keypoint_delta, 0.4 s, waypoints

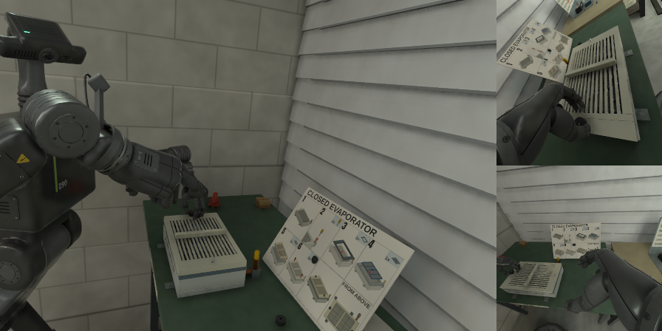R -139 213 522, -11 76 63, 98 -1 18, 78, tips 15 0 124, 24 93 126, 7 94 125, -10 41 66, -21 39 60. L -158 497 1033, 0 100 0, -78 0 62, 37, tips 16 -19 125, 24 -71 125, 6 -72 125, -10 -40 66, -21 -39 59. Base. Camera 609, 3 27 96, 99 -10 0

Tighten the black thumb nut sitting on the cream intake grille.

R502500501504500502495501500t500500500i500500500m500500500r500500500l499500500 L498503520503499497496499502t498497499i500499500m500500501r500500500l500500500
